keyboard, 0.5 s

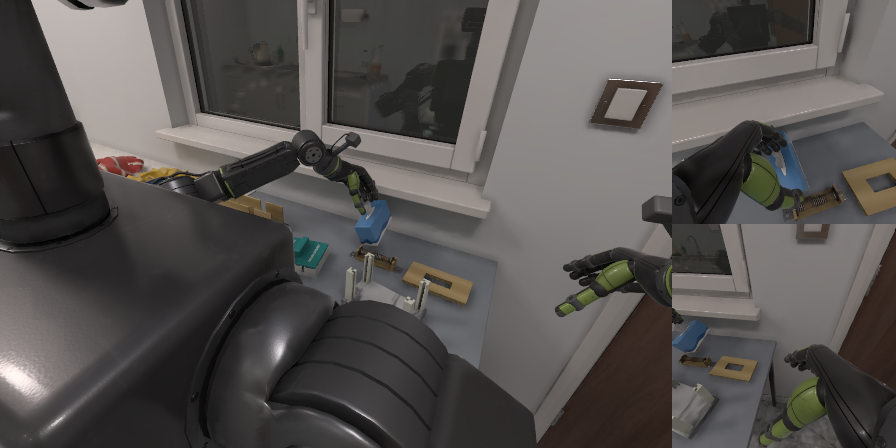R 378 337 378, -45 82 36, 62 -1 79, 96, tips 15 -12 123, 21 106 124, 4 106 125, -13 107 122, -28 104 102. L 95 386 745, 47 85 -22, -44 2 -90, 66, tips 15 -6 125, 21 -87 125, 4 -87 125, -13 -88 121, -27 -88 109. Base. Camera 541, 2 52 85, 100 -3 0

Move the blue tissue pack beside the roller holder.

L> a33 f5 w14 i5 e12 j5
